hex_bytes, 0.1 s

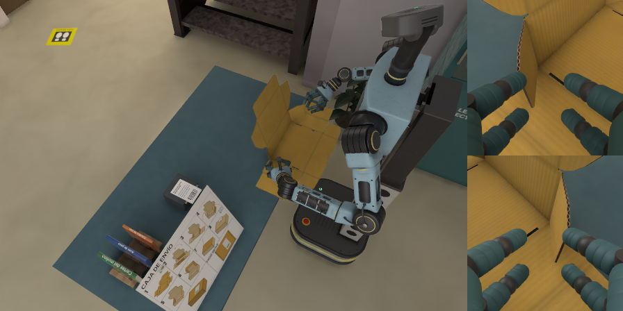R 332 1265 1096, -72 58 -38, -39 11 91, 29, tips 18 -23 131, 19 22 131, -19 23 131, -19 -23 131. L 148 1265 755, -8 58 81, 98 -10 17, 30, tips 18 23 131, 19 -23 131, -19 -23 131, -19 23 131. Base. Camera 2121, -3 84 54, 100 4 0

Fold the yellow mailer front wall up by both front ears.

7CE7C67D17FA81A720BD18008008008008008008008008008008008007CC83E7D781181F8DFBB8800800800800800800800800800800800800800800800
